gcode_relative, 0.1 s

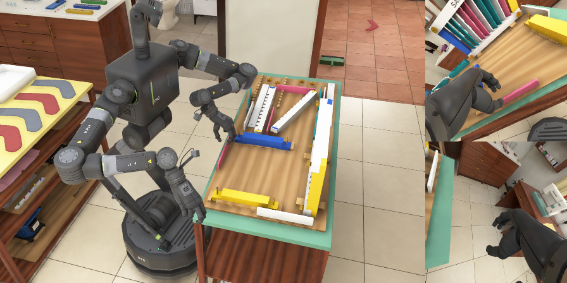R 455 -390 140, 1 1 -100, 93 -37 0, 50, tips 15 14 124, 24 79 126, 6 80 126, -10 40 66, -21 39 59. L 340 58 102, 0 0 -100, -98 -22 0, 23, tips 15 -28 124, 24 -66 126, 6 -66 125, -10 -41 66, -22 -39 59. Base. Camera 963 -1125 1171, -39 68 -63, 88 48 -3

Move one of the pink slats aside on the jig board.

T1 G91 G1 X0.0 Y0.0 Z0.0 A0.0 B0.0 C0.0 S50.1
T2 G91 G1 X-0.1 Y-0.1 Z-3.9 A0.0 B0.0 C0.0 S23.2
